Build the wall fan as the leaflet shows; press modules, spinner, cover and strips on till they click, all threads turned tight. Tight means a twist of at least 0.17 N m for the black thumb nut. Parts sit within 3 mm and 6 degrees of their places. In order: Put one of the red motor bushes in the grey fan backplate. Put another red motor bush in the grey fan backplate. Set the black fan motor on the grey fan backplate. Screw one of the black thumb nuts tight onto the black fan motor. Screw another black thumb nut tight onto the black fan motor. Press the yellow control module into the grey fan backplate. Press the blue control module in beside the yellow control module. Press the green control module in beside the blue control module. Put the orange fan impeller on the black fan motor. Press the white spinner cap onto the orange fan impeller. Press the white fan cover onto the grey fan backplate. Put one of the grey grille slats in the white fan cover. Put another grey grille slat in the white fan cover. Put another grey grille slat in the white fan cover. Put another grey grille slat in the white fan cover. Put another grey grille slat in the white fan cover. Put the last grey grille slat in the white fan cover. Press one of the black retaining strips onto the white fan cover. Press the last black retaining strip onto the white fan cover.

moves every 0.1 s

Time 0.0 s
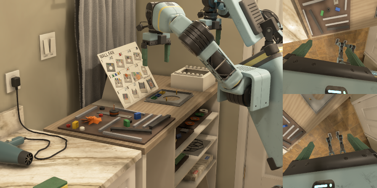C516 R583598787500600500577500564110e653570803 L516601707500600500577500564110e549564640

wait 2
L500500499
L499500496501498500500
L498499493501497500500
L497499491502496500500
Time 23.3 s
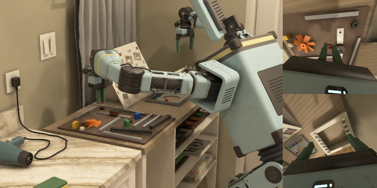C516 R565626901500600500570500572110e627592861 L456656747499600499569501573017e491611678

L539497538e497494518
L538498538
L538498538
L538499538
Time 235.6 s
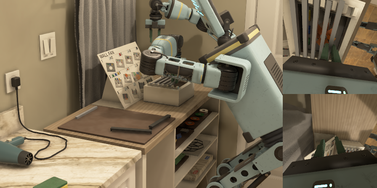C516 R521613897499600500599501489032e594583899 L545651816502600504589500453011e511608744

L500503499
L499502498
L499502498499500501500
L499503499497500501500
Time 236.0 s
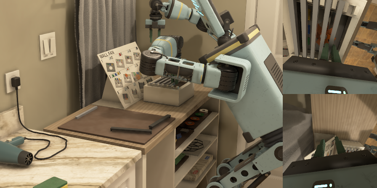C516 R521613897499600500599501489032e594583899 L544652815501600503588500453011e511609744

L500504500497500502500
L500504500498500502500
hold
hold
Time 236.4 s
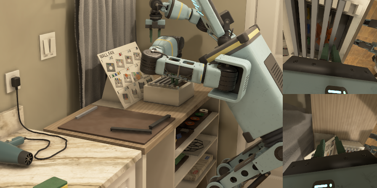C516 R521613897499600500599501489032e594583899 L544653815499600500588501453011e512608746

L500501500500500499500
hold
hold
L500500500
L500499500500500500510
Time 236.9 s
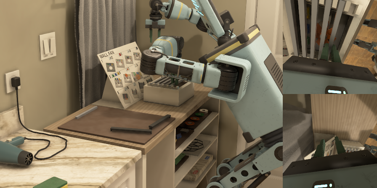C516 R521613897499600500599501489032e594583899 L544653815500600500588500453011e512608746

L500499500500500500504
hold
L500500501
hold
hold
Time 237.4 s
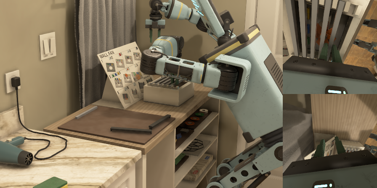C516 R521613897499600500599501489032e594583899 L544653816500600500588500453015e512608746

hold
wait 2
L500491500
L498481499501500499511
L489477494
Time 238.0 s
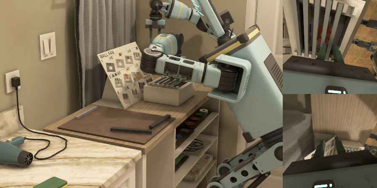C516 R521613897499600500599501489032e594583899 L544647815501600500588500453026e512607746

L477480487
L465484480
L457488476500499500500e496495467
L453491474e499487463
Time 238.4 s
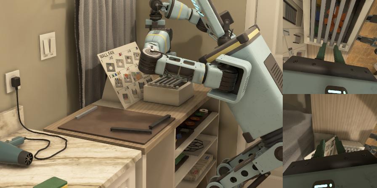C516 R521613897499600500599501489032e594583899 L528641806501600501589500454026e510604734

L452493474e500491466
L452494474e500498469
L452496473
L452497473500499501500
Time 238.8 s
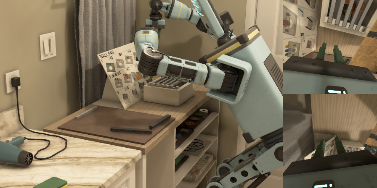C516 R521613897499600500599501489032e594583898 L507638794501600501589499454026e510603720

L452498473
L452499474
L452501473
L452502473e501500490
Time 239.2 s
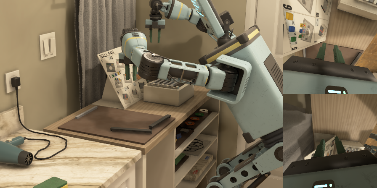C516 R521613897499600500599501489032e594583898 L486638782501600501589499455026e511606713

L452503474
L452504474500499501500
L452507474
L453509474
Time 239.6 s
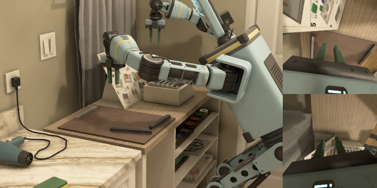C516 R521613897499600500599501489032e594583899 L465640771501600501589499455026e511607711

L453511474
L454514475499499501500
L455517476
L460522479
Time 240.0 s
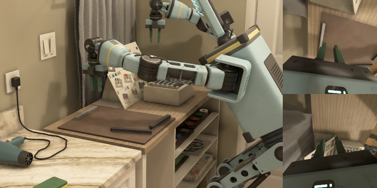C516 R521613897499600500599501489032e594583898 L446647759502600501590499456026e509609718

L466524483
L473526486
L480529490499500502500
L487528494
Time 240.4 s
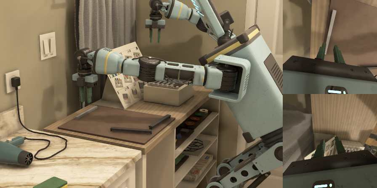C516 R521613897499600500599501489032e594583898 L436658753501600500590499456026e509613730

L493523498
L496515500
hold
hold
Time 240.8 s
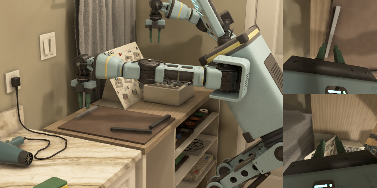C516 R521613897499600500599501489032e594583898 L434664753500600500590500456026e509616734

hold
L500501500
L500505500
L500509501
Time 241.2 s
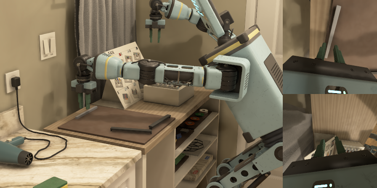C516 R521613897499600500599501489032e594583898 L434665753500600500590500456026e508617733

L500512501
L500514501
L500512500
L500509500
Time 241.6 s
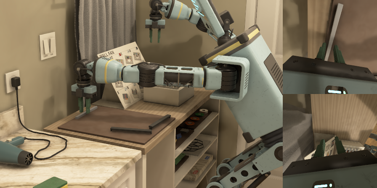C516 R521613897499600500599501489032e594583898 L434670754500600500590500456026e508619732

L500506500
L500504500
hold
hold
L500500500500500500474
